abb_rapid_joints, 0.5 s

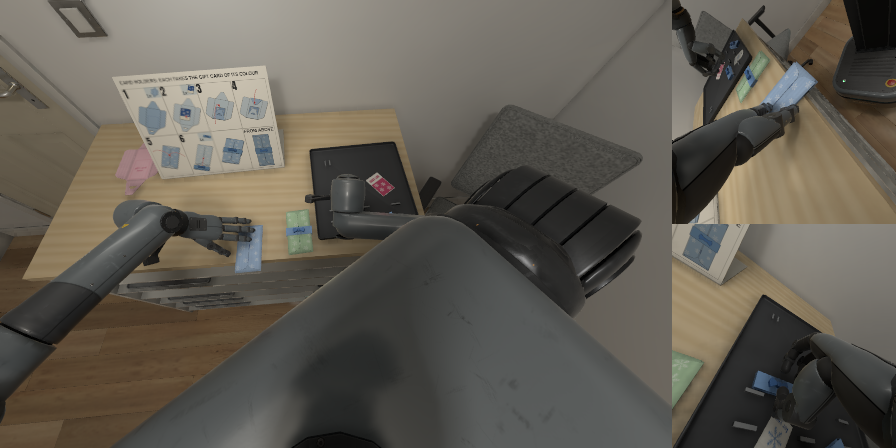R joints -13 48 -35 124 -9 -82 93, 405 -298 902, 0 0 -100, 72 -69 0, 9, tips 17 28 108, 26 64 109, 6 44 75, -13 40 67. L joints 48 42 -70 91 78 -53 -73, 547 77 876, 34 10 -94, 42 87 25, 47, tips 71 -87 87, 34 -145 93, 6 -157 97, -22 -148 93. Torso joints 795. Base. Camera 99 -38 1529, 36 -27 -89, -61 -79 0
T_ROB_R: MoveAbsJ [-13.5,47.8,-35.0,123.6,-9.3,-82.1,92.9], vmax, fine, tool0;
T_ROB_R: g_MoveTo 9.3;
T_ROB_R: Set_thumb [17.5,28.4,108.0];
T_ROB_R: Set_index [25.5,64.4,108.8];
T_ROB_R: Set_middle [5.6,44.0,75.0];
T_ROB_R: Set_ring [-13.1,40.3,66.6];
T_ROB_L: MoveAbsJ [47.9,42.3,-69.7,90.5,78.3,-53.0,-72.7], vmax, fine, tool0;
T_ROB_L: g_MoveTo 47.4;
T_ROB_L: Set_thumb [70.8,-87.2,86.6];
T_ROB_L: Set_index [33.7,-145.5,93.2];
T_ROB_L: Set_middle [5.6,-156.8,96.8];
T_ROB_L: Set_ring [-22.3,-147.6,92.7];
Set_torso [794.7];
Set_base [0.0,0.0,0.0];

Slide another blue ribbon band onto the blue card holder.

T_ROB_R: MoveAbsJ [-13.6,47.8,-34.9,122.6,-9.5,-81.3,93.2], vmax, fine, tool0;
T_ROB_R: g_MoveTo 9.7;
T_ROB_R: Set_thumb [17.5,27.9,107.7];
T_ROB_R: Set_index [25.5,64.4,108.5];
T_ROB_R: Set_middle [5.6,44.7,75.0];
T_ROB_R: Set_ring [-13.1,40.9,66.6];
T_ROB_L: MoveAbsJ [48.0,42.0,-70.6,90.6,76.6,-53.0,-71.6], vmax, fine, tool0;
T_ROB_L: g_MoveTo 45.7;
T_ROB_L: Set_index [33.7,-145.5,94.0];
T_ROB_L: Set_middle [5.6,-155.3,98.5];
T_ROB_L: Set_ring [-22.3,-146.9,92.7];
